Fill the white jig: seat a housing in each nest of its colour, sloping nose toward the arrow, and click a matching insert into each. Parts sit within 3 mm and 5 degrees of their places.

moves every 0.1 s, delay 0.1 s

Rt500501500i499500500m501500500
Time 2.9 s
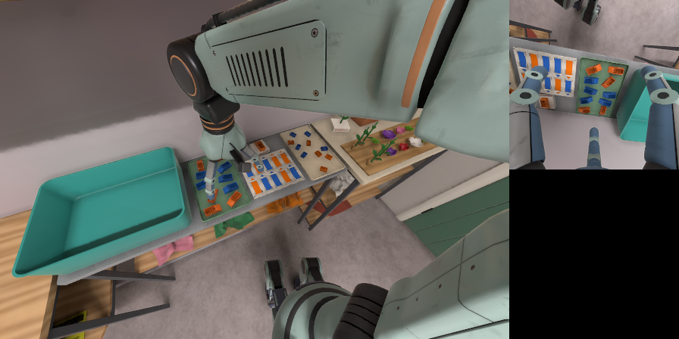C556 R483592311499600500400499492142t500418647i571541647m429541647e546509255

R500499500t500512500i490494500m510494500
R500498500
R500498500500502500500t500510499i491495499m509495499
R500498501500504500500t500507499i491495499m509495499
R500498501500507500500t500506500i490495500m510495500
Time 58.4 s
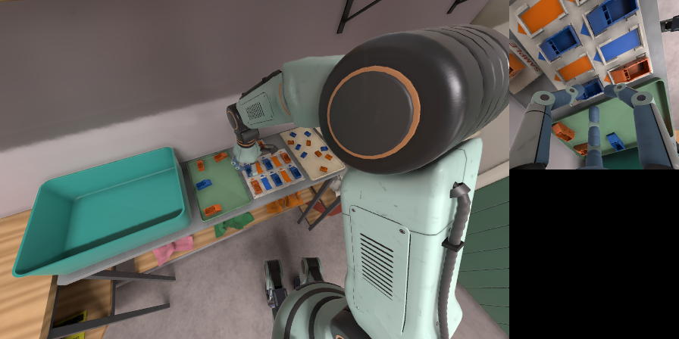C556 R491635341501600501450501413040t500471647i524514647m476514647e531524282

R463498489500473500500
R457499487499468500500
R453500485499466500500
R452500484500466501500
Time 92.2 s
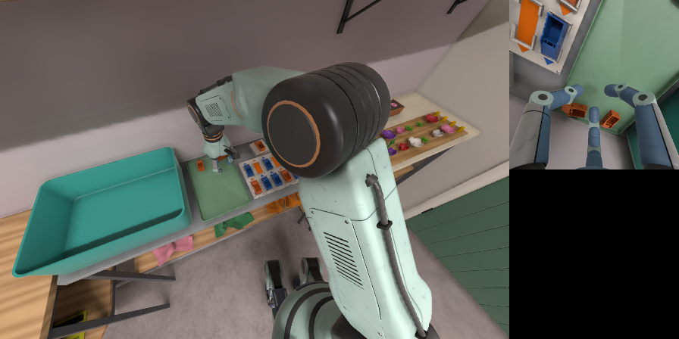C556 R462634346500600500414500449037t500473646i523513646m477514646e514537289

R470505505501478501500
R481506503500486500500
R490506502500493500500
R496504501
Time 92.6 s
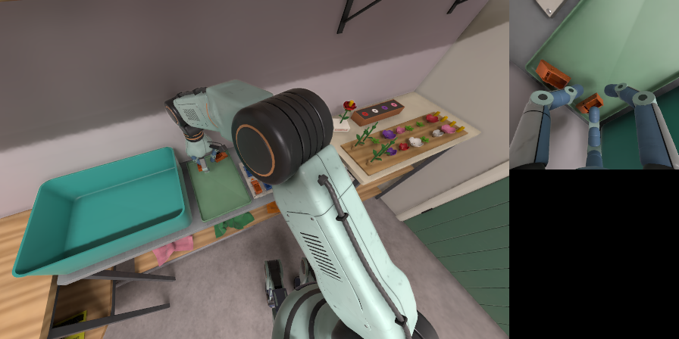C556 R450636347500600500432500427037t500473646i523513646m477514646e508543291

hold
hold
hold
hold
R500505500
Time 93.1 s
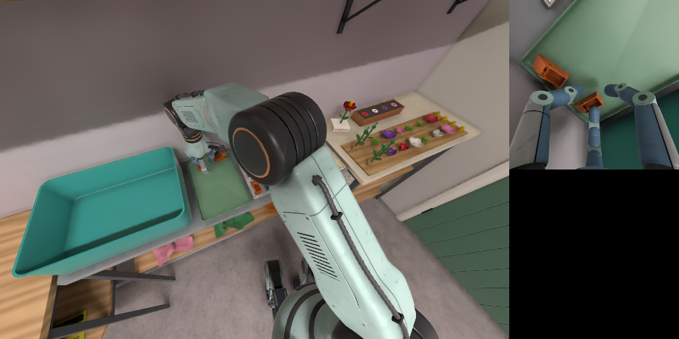C556 R450637348500600500432500426037t500473646i523513646m477514646e508544291

R499509500500500501500
R499510500
R500507500
R501504498
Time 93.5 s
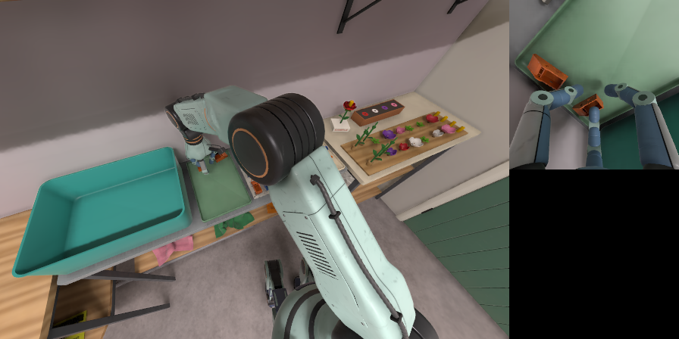C556 R450640348499600500432499426037t500473646i523513646m477514646e508545292

R502501495
R504499491
R505500489
R504500490
